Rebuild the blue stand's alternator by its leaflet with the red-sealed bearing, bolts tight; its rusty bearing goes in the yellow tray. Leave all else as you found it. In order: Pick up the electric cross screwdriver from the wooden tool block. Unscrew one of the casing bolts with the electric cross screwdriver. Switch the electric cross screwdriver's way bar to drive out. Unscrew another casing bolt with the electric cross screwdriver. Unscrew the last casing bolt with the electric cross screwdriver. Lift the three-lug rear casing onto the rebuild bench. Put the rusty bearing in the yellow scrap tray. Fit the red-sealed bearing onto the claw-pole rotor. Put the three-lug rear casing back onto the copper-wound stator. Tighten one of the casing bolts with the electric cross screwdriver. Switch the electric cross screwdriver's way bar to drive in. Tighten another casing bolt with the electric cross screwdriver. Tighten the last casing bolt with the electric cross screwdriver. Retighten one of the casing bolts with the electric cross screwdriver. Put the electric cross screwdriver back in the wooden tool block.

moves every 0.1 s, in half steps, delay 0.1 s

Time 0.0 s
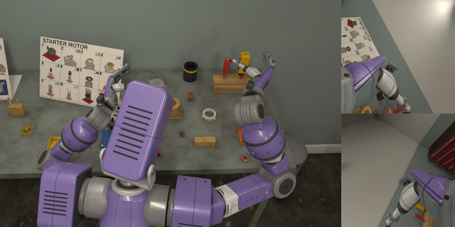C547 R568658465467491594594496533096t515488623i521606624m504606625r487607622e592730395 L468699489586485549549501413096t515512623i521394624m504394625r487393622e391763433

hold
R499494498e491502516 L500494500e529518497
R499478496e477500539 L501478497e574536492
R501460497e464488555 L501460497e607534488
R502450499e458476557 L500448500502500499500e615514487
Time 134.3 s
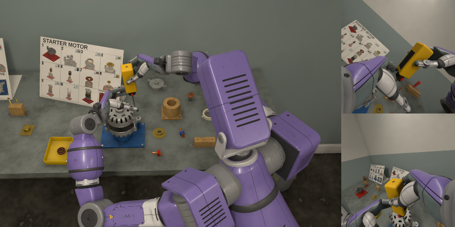C547 R467690475432571483464487592034t524528627i520579627m503575628r487571623e563705488 L467709470590526536537500407096t515513623i521400626m504393625r487393622e448738368

L504496521
L502494512i500496499
L500496504i500492498
Li500491498
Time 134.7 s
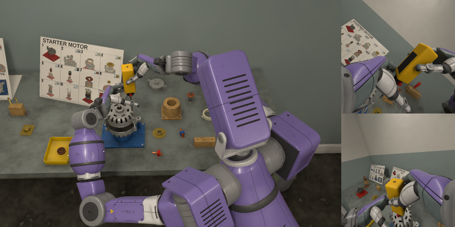C547 R467690475432571483463487592034t524528627i520579627m503575628r487571623e563705488 L468709474590526535537500407096t515513623i521403626m504393625r487393622e448738373

hold
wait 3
L500500500
L499502502
hold
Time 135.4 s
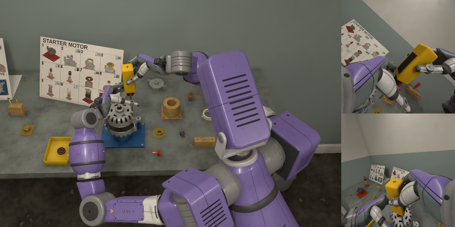C547 R467690475431571483463487592034t524528627i520579627m503575628r487571623e563705488 L468709474590526536537500407096t515513623i521394624m504393625r487393622e448738373

hold
hold
L494500500500514496500
L487502499502526490500
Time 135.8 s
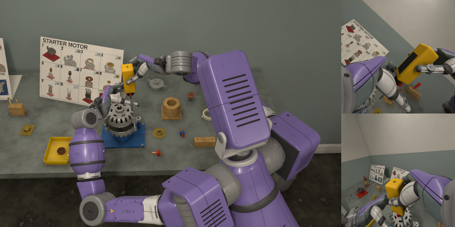C547 R467690475431571483463487592034t524528627i520579627m503575628r487571623e563705488 L467709475590526535536500407096t515513623i521394624m504393625r487393622e448738373

L483504499503534486500
L486504498503532486500
L490500494503526488500
L496500490503518493500
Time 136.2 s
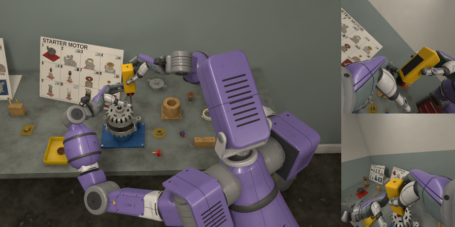C547 R467690475431571483463487592034t524528627i520579627m503575628r487571623e563705488 L465709473598516514514499401096t515513623i521394624m504393625r487393622e450737382

L500500485502510496500
L501500481500504500500
L504498480
L504498480
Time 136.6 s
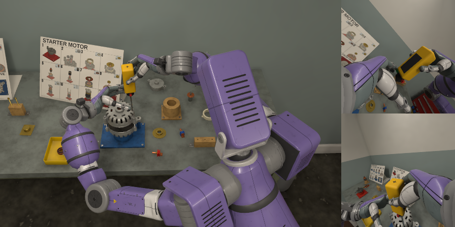C547 R467690475431571483463487592034t524528627i520579627m503575628r487571623e563705488 L464709470599514508508500400096t515513623i521394624m504393625r487393622e451737384

L505500483
L503500482
Li501504502
L500500494
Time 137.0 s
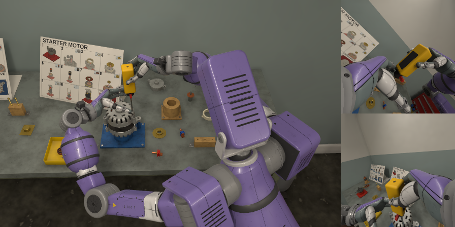C547 R467690475432571482463487592034t525528627i520579627m503575628r487570623e563705488 L465709466599514508508500400096t515513623i521392623m504393625r487393622e450739380

Li500504501
hold
Li500504502
Li500504502
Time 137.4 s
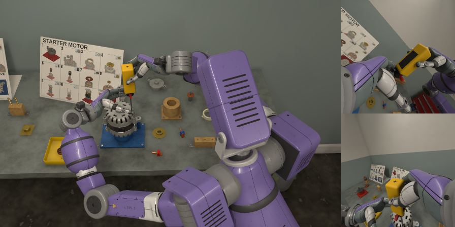C547 R467690475431571482463487592034t525528627i520579627m503575628r487570623e563705488 L465709466599514508508500400096t515512623i521393623m504393625r487393622e450739380

L499500502i500505502
L496500520
L489500537i500505502
L472500536
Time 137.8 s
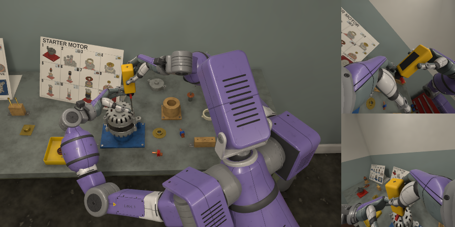C547 R467690475432571482463487592034t525528627i520579627m503575628r487570623e563705488 L465709469599514508508500400096t515512623i521397625m504393625r487393622e450738381

L455502525i500497499
L439502505499498502500
R500502500502502501500 L433504494498496504500i500497499
R503518508504510502500 L434508488497492512500
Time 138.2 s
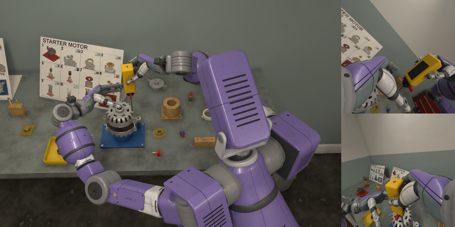C547 R467690475431571483463487592034t525528627i520579627m503575628r487570623e563705488 L455710473599515508508500400096t515513623i521396625m504393625r487393622e450732389

R506536518506516502500 L437514485495490517500
R507540516504514502500 L443518481493486523500e482468475
R504530506 L448522479493482527500e480480464
R500516500 L449524477492480531500
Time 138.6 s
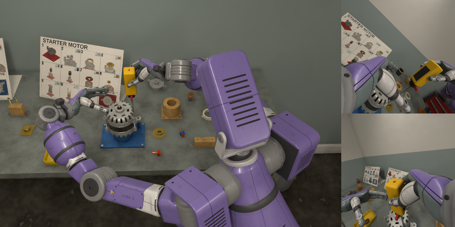C547 R468697478429570491472484595034t525528627i520579627m503575628r487570623e565709488 L441714469594530517519498402096t515513623i521395624m504393625r487393622e447724385

R500506500 L451526478491480533500
R500500500 L451526478492480531500
L453526478492482531500
L453526478490482530500
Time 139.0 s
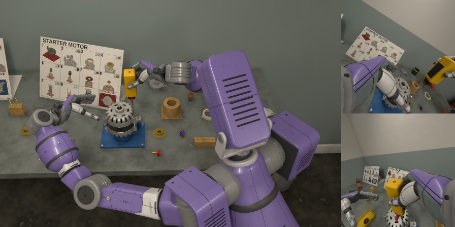C547 R468698478429570491472484595034t525528627i520579627m503575628r487570623e565710488 L431719465584548526531497405096t515513623i521395624m504393625r487393622e445723380

L451524478490480530500
L452526480492480529500
L455526479492482529500
L473516487495490517500
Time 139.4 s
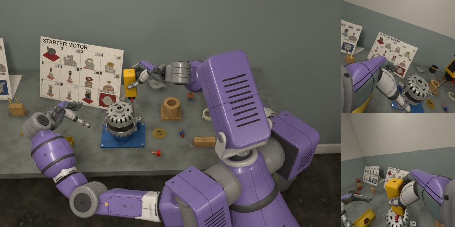C547 R468698478430570491472484595034t525528627i520579627m503575628r487570623e565710488 L421725462567567532544499410096t515513623i521395624m504393625r487393622e443722373

hold
hold
hold
R502504501
R502510501
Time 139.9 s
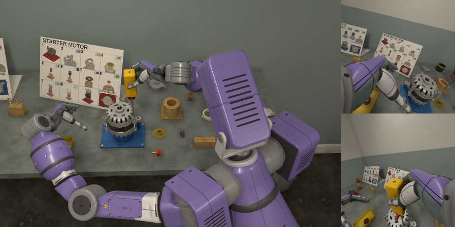C547 R468698478430570491472484595034t525528627i520579627m503575628r487570623e565710488 L418727460563571533547500412096t515513623i521395624m504393625r487393622e443722370

R502512501
R502508501
R502508501
R500506500
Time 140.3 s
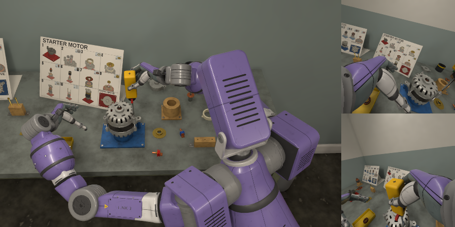C547 R468700478429570491472484595034t525528627i520579627m503575628r487570623e566712489 L418727460563571533547500412096t515513623i521395624m504393625r487393622e443722370

R500506500
R500504500e506498502
R502506501
R503504499
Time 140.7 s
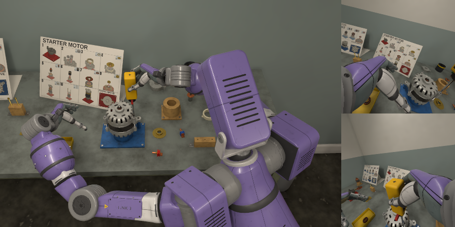C547 R468702478430570491472484595034t525528627i520579627m503575628r487570623e566712489 L418727460563570533547500412096t515513623i521395624m504393625r487393622e443722370

hold
hold
hold
R497512501
R497520501
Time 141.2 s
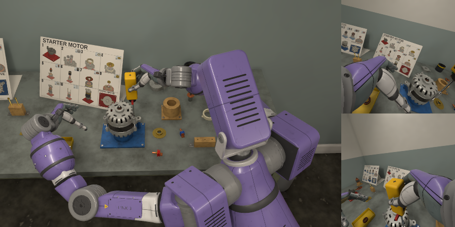C547 R468702478429570491472484595034t525528627i520579627m503575628r487570623e567712489 L418727460563570533547500412096t515513623i521395624m504393625r487393622e443722370

R500522500
hold
hold
hold
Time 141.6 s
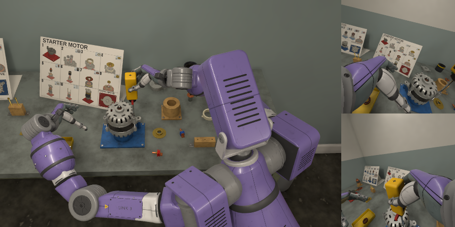C547 R469702478428569492472483594034t526528626i521579627m503575628r488570623e567713489 L418727460563571533547500412096t515513623i521395624m504393625r487393622e443722370

R496520500
hold
hold
hold
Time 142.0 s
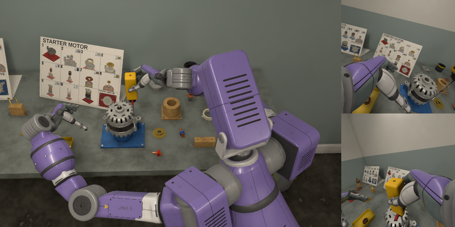C547 R469702478428569492472482594034t526528626i521579627m503575628r488570623e567713489 L418727460563570533547500412096t515513623i521395624m504393625r487393622e443722370

hold
hold
R497510501
R497502501
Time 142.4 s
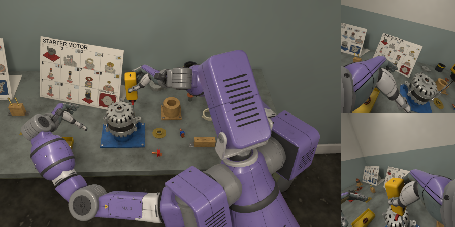C547 R469703478428569492472482594034t526528626i521579627m503575628r488570623e567713489 L418727460563571533547500412096t515513623i521395624m504393625r487393622e443722370

hold
R497502501
R498502499
hold
